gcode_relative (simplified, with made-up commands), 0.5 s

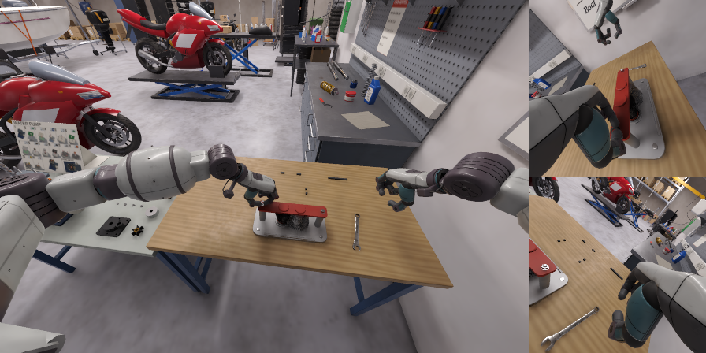R 593 -364 179, 0 -1 -100, 96 26 0, 13, tips 24 34 133, 26 82 136, 8 54 93. L 570 71 114, 0 0 -100, -38 92 0, 0, tips 25 -43 134, 27 -70 136, 9 -56 79. Base. Camera 157 10 670, 71 9 -70, 12 -99 0

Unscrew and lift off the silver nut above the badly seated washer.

T1 G91 G1 X0.0 Y0.0 Z0.0 A0.0 B0.0 C0.0 S13.6
T2 G91 G1 X-0.2 Y2.1 Z-1.1 A0.1 B0.3 C42.6 S0.1
T2 M100 (thumb) -0.5 4.0 2.4
T2 M100 (index) -0.8 -4.2 2.9
